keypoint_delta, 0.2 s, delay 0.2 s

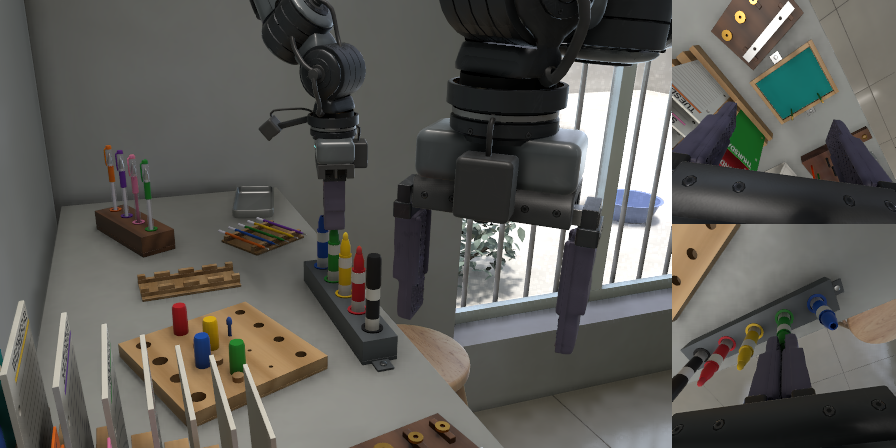R -1 313 882, 1 100 0, -7 0 100, 6. L 101 203 391, 0 100 0, 90 0 -43, 94. Base. Camera 442, 0 34 94, 100 -1 0

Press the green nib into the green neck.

R501500501499499483497499515 L501500500 B500500500
